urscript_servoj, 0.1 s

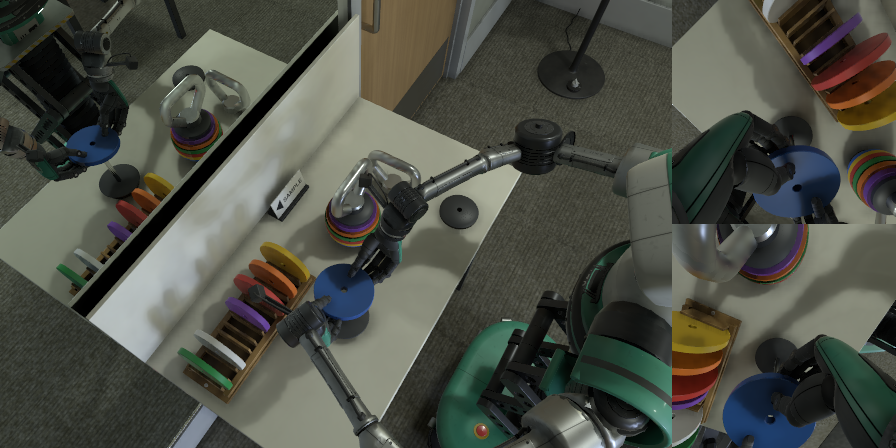R joints 78 8 -73 80 71 -77 171, 523 162 179, 24 83 -50, -8 -49 -87, 12, tips 14 34 123, 21 61 126, 4 61 125, -13 61 122, -28 59 109. L joints 104 65 -102 90 111 -72 111, 532 258 194, 7 -85 -53, -6 -53 84, 9, tips 15 -41 123, 23 -64 127, 3 -64 126, -13 -64 122, -28 -64 109. Torso joints 275. Base. Camera 264 560 1240, 29 -39 -87, -84 -55 -4
servoj([1.3601, 0.1452, -1.2759, 1.4040, 1.2328, -1.3447, 2.9925]) # right
rq_move(222) # right
set_thumb([0.014, 0.034, 0.123]) # right
set_index([0.021, 0.061, 0.126]) # right
set_middle([0.004, 0.061, 0.125]) # right
set_ring([-0.013, 0.061, 0.122]) # right
set_little([-0.028, 0.059, 0.109]) # right
servoj([1.8080, 1.1322, -1.7864, 1.5643, 1.9369, -1.2622, 1.9414]) # left
rq_move(232) # left
set_thumb([0.015, -0.041, 0.123]) # left
set_index([0.023, -0.064, 0.127]) # left
set_middle([0.003, -0.064, 0.126]) # left
set_ring([-0.013, -0.064, 0.122]) # left
set_little([-0.028, -0.064, 0.109]) # left
set_torso([0.275])
set_base([0.000, 0.000, 0.0000])

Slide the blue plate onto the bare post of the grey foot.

servoj([1.3716, 0.0829, -1.2836, 1.3293, 1.2208, -1.4205, 3.0106]) # right
rq_move(255) # right
set_thumb([0.017, 0.054, 0.116]) # right
set_index([0.020, 0.046, 0.120]) # right
set_middle([0.005, 0.053, 0.122]) # right
set_ring([-0.012, 0.056, 0.120]) # right
set_little([-0.028, 0.056, 0.108]) # right
servoj([1.7562, 1.1208, -1.7906, 1.5267, 1.9823, -1.2369, 1.8988]) # left
rq_move(255) # left
set_thumb([0.015, -0.068, 0.109]) # left
set_index([0.020, -0.039, 0.116]) # left
set_middle([0.004, -0.052, 0.121]) # left
set_ring([-0.013, -0.057, 0.120]) # left
set_little([-0.027, -0.062, 0.108]) # left
set_torso([0.277])
set_base([0.000, 0.000, 0.0003])
